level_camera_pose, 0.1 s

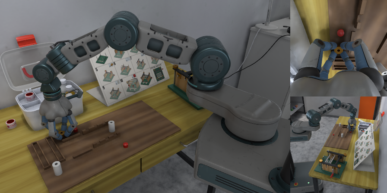R -317 599 717, 0 100 0, -11 0 -99, 22, tips 0 -20 156, 20 0 156, 0 21 156, -20 0 156. Base. Camera 624, 0 52 85, 100 0 0
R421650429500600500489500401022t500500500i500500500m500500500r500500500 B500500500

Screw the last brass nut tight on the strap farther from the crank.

R421646430500600500489500401007t500507497i487500494m500487494r513500494
